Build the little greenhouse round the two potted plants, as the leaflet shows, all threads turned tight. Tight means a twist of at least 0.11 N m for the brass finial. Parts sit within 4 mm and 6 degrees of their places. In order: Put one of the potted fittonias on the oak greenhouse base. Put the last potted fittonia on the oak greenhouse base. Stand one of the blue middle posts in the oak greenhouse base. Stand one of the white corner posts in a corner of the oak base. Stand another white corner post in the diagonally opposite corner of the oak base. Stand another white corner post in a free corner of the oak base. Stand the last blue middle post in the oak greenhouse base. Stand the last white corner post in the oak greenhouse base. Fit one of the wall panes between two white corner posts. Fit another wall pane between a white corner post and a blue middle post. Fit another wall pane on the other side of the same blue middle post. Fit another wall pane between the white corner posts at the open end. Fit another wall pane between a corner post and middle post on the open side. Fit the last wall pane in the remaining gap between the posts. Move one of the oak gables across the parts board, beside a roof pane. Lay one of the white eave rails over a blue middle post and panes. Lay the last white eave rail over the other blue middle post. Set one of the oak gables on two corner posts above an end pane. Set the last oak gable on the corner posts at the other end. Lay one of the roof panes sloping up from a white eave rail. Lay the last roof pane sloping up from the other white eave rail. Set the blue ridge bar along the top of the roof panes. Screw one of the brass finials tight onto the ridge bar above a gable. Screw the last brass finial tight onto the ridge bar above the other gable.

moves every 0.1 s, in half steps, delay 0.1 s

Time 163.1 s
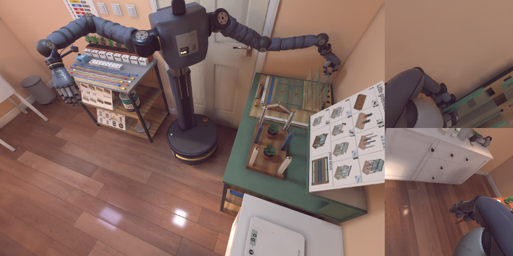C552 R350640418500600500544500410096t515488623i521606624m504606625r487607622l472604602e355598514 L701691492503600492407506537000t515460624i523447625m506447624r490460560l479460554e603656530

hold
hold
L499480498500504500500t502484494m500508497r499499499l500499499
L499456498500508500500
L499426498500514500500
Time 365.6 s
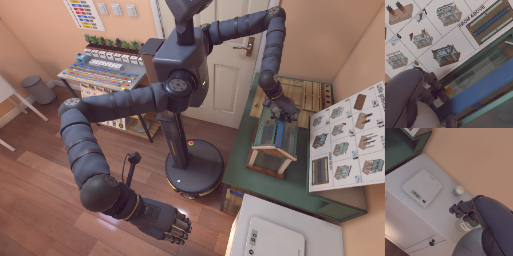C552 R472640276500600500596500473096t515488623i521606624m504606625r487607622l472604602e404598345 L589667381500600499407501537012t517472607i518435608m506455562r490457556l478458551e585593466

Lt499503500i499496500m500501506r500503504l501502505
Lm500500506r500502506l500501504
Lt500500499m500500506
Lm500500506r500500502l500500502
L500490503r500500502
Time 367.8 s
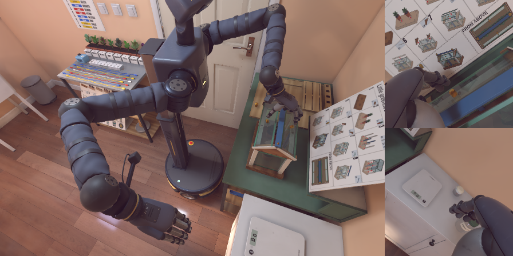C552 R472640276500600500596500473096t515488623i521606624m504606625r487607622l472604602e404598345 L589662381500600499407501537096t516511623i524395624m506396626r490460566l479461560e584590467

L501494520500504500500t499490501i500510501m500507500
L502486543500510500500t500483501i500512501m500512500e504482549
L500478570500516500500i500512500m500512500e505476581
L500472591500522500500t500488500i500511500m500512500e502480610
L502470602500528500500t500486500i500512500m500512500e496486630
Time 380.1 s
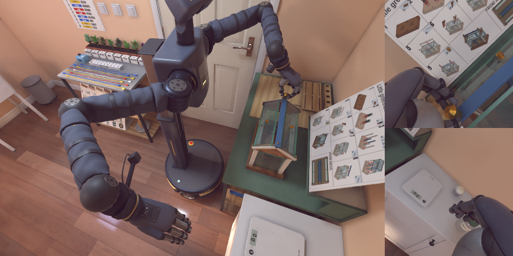C552 R472640277500600500596500473096t515488623i521606624m504606625r487607622l472604602e404598345 L602658414501600497422503563015t516469624i524439625m506439625r490457556l478458551e586602510

L500500500497580500500
L502500499499576498500
L501500502500574500500e501520504
L501500502498572501500
L500500500498578501500e514534476
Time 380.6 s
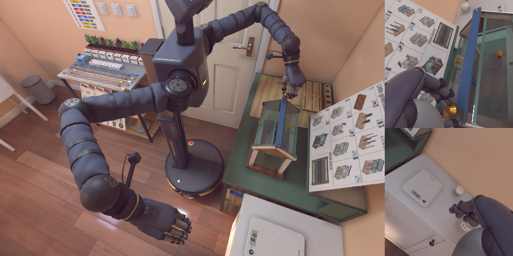C552 R472640276500600500596500473096t515488623i521606624m504606625r487607622l472604602e404598345 L602658415499600497484503599015t516469624i524439625m506439625r490457556l478458551e583604518

L500500500500584500500
L502500499500590500500
L502500499498594501500
L500500500498598501500t500484495e520514414
L500500500500598500500
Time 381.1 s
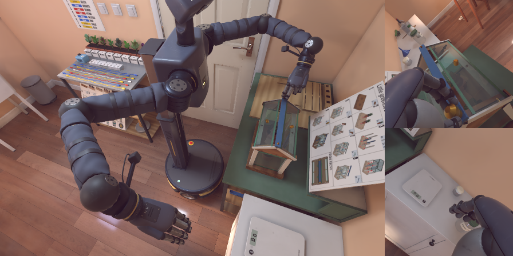C552 R472640276500600500596500473096t515488623i521606624m504606625r487607622l472604602e404598345 L603658415496600498560504580015t516469624i524439625m506439625r490457556l478458551e588614506

L502500499502598499500
L500500497502598499500
L499500498502576499500e499494418
L500500500502538499500
hold
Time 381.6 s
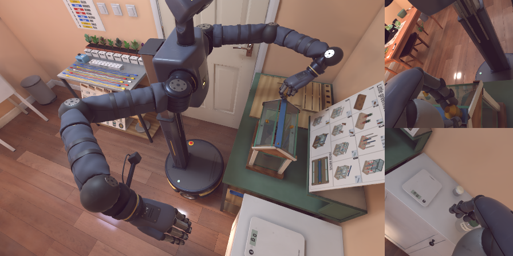C552 R472640276500600500596500473096t515488623i521606624m504606625r487607622l472604602e404598345 L603658414496600501599504514015t515469624i524439625m506439625r490457556l478458551e590615481

hold
hold
hold
hold
L499500498
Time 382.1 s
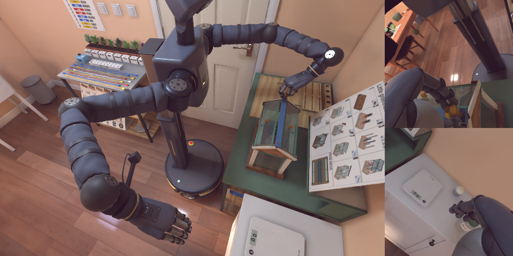C552 R472640276500600500596500473096t515488623i521606624m504606625r487607622l472604602e404598345 L603658414496600501599504513015t515469624i524439625m506439625r490457556l478458551e590614479

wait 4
Lt500492498i499505499m500504499
Lt499500500i500501500m500501500
Lt500502500i500499500m500498500
Lt500503500i500497500m500497500
Lt500503500i500496500m500496500
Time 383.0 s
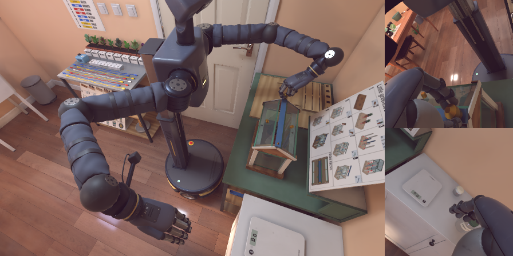C552 R472640276500600500596500473096t515488623i521606624m504606625r487607622l472604602e404598345 L603658414496600501599504513017t515471624i524438625m506438625r490457556l478458551e590614479

Lt500506500i500493500m500493500r500501502l500501501
Lt500505500i500494500r500503503l501503503
Lt500503500r500502506l501502505
Lr500501504
Lr500500503l500500502
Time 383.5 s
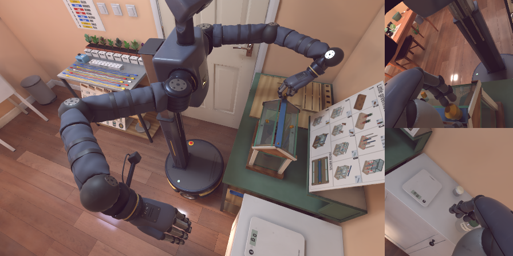C552 R472640276500600500596500473096t515488623i521606624m504606625r487607622l472604602e404598345 L603658414496600501599504513031t515476624i524431625m506430625r490460559l479461554e590614479

L500500500500478500500r500500502l500500502
L500500500500434500500r500500502e502502568
L501500504500404500500r500500502
Re501498502 L499500508500394500500r500500502l501500502e490496617
L498500504497392500500r500500502
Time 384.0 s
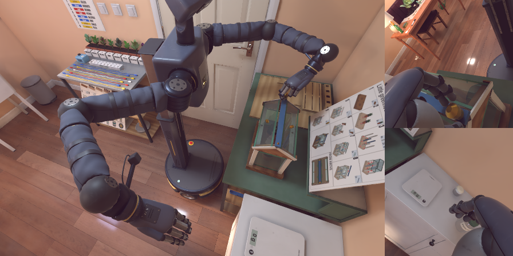C552 R472640276500600500596500473096t515488623i521606624m504606625r487607622l472604602e404598345 L603658414496600501586503551032t515477624i524430625m506430625r490460563l478461557e590615491

L497498500497392500500r500500502e476478603
L499496498497398500500l500500501
L497498500497410500500e476448559
L497498500499418498500
L500498500499424498500
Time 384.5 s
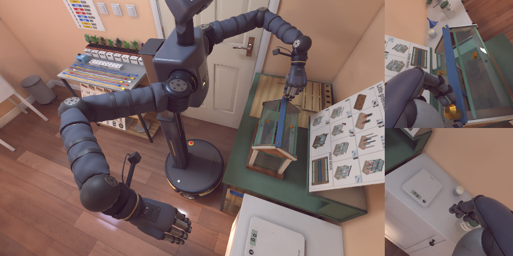C552 R472640276500600500596500473096t515488623i521606624m504606625r487607622l472604602e404598345 L602658414498600497510503599032t515477624i524430625m506430625r490460566l479461559e585607515

L499500498498430501500
L500500500498432501500e490444490
L500500500500430500500
L499498498500426500500
L499498498500422500500
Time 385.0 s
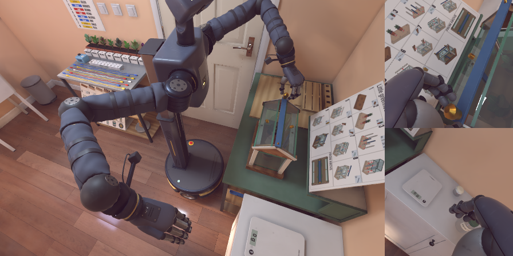C552 R472640277500600500596500473096t515488623i521606624m504606625r487607622l472604602e404598345 L602658414500600496447504584032t515477624i524430625m506430625r490460566l479461559e582593515

L500498497500412500500e513478434
L502500499502400499500
L500500497502394499500e514478395
L502500496502392499500
L500500497502392499500e504492388
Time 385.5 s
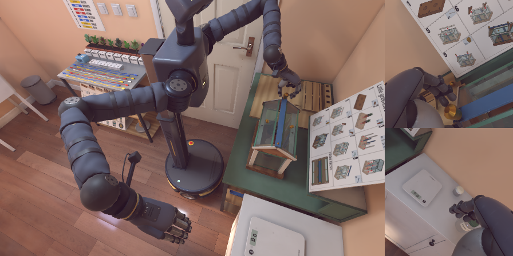C552 R472640277500600500596500473096t515488623i521606624m504606625r487607622l472604602e404598345 L602658414503600497401504516032t515477624i524430625m506430625r490460566l479461559e585588497

L500500500501392502500t500497500i500503500m500503500
L500500500501392502500t500490500i500505500m500510500
L497502500501394502500t500490500i500505500m500505500e490506410
L497502500501428502500t500495500i500505500m500505500e485488437
L497498500501470502500t500502500i500505500m500500499
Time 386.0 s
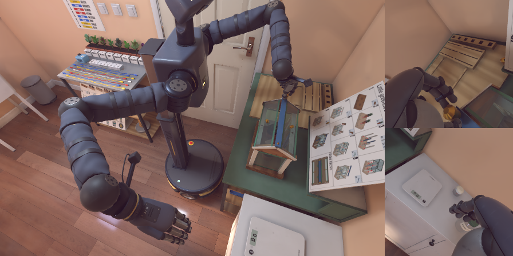C552 R472640277500600500596500473096t515488623i521606624m504606625r487607622l472604602e404598345 L603658414505600501432504427020t515470625i524434625m506436626r490460566l479461559e584589471

L498498501t500497499i500501500m500503499
L500500503501502502500t501490497i499502499m500505498r500500499l500500499
L501502502500536500500t502483495i499505498m500508497r500500497l501500497
L500502500500578500500t502483495i499506498m499509497
L498500501500602500500t500485495m499510496r500500497l501499497
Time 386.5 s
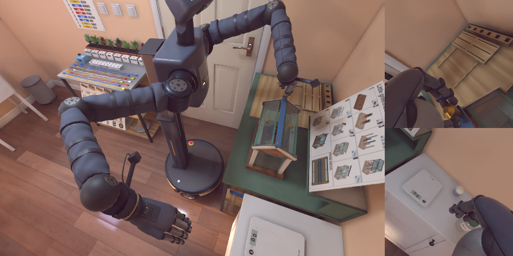C552 R472640277500600500596500473096t515488623i521606624m504606625r487607622l472604602e404598345 L603658414504600502440504420016t515468624i523438625m506436625r490460565l478461559e583587470

L498500504500606500500r500500497l501499497
L498500504498606501500
L500502503498608501500r500500497l500500498
L501502502500608500500e492516610
L500500503500606500500r500499497l500500498
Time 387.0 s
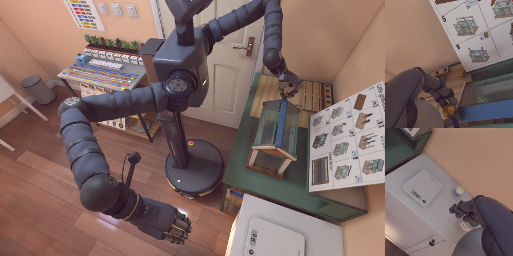C552 R472640277500600500596500473096t515488623i521606624m504606625r487607622l472604602e404598345 L602658414503600498401504512014t516467624i523439625m505437625r490460560l479460554e585587495

L500500503498596501500
L501502502498584501500e486514558
L503502500498576501500t498486495r500499498l500499499
L503502500498570501500
L503500500498566501500
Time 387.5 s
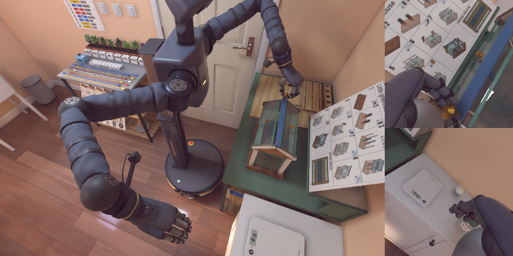C552 R472640277500600500596500473096t515488623i521606624m504606625r487607622l472604602e404598345 L602658414501600497444503583014t516467624i523439625m505437625r490459557l479460552e581590514

L503500500500564503500r499498499l500499499
L503502500500568503500e513544497
L503502500498574501500
L502500499499578498500
L502500499500588500500
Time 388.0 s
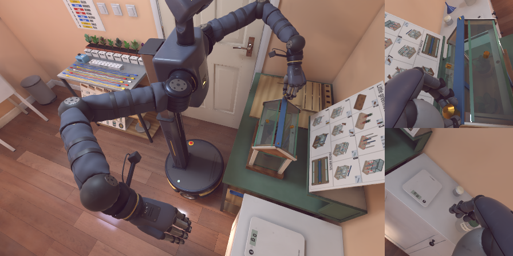C552 R472640277500600500596500473096t515488623i521606624m504606625r487607622l472604602e404598345 L602658414498600497503503600014t516467624i523439625m505437625r490457556l478458551e584601515

L502502499500598500500e527540426
L502502499500606500500t497486495
L502500499500608500500
L500500497503608500500e511504382
L500500497503606500500
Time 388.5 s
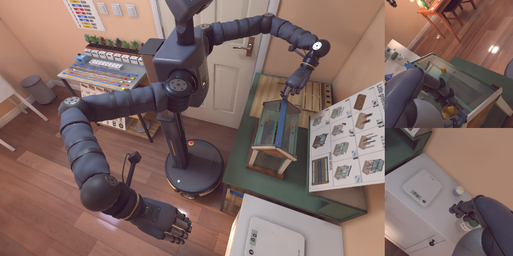C552 R472640277500600500596500473096t515488623i521606624m504606625r487607622l472604602e404598345 L603658415496600498580504560014t515467624i523439625m505437625r490457556l478458551e590612496

L499500498502574499500
hold
L500500503502506499500
Lt498490497i500502499m501508497
L501500502t498491498
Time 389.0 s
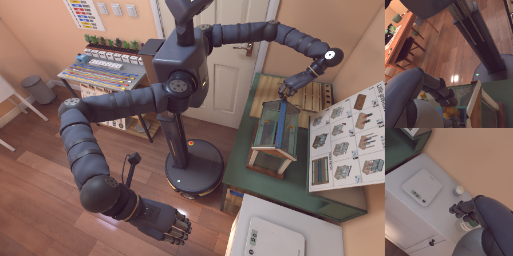C552 R472640276500600500596500473096t515488623i521606624m504606625r487607622l472604602e404598345 L602658414496600501599504511014t514467624i523440625m505436625r490457556l478458551e590612479

L502500499502500499500i500501500
Lt499490497
hold
Lt499491497m499507497
Lt500496499i500501500m500503499
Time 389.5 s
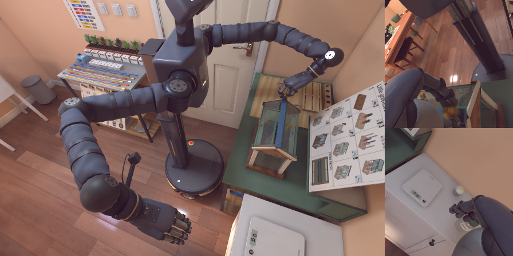C552 R472640276500600500596500473096t515488623i521606624m504606625r487607622l472604602e404598345 L602658414496600501599504511015t514468624i524439625m507436625r490457556l478458551e590611479

Lt500501500i500499500m500499500
Lt500502500i500498500m500498500
Lt500503500i500496500m500497500
Lt500504500i500495500m500496500
Lt500507500i500493500m500495500r500502504l500501503
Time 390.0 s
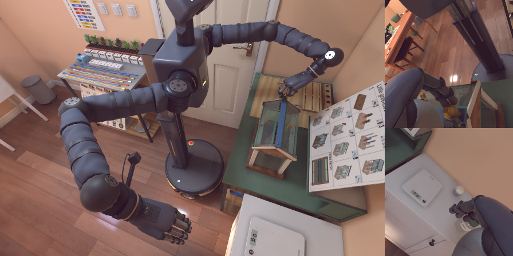C552 R472640276500600500596500473096t515488623i521606624m504606625r487607622l472604602e404598345 L603658414496600501599504511021t514471624i524437625m507433625r490457556l478458551e590611479

Lt501505500m500497500r500501504
Lr500502507l501502506
Lr500500504l501501504
L500500500500498500500r500500503l500500503
L500500500500466500500r500500502l500500502
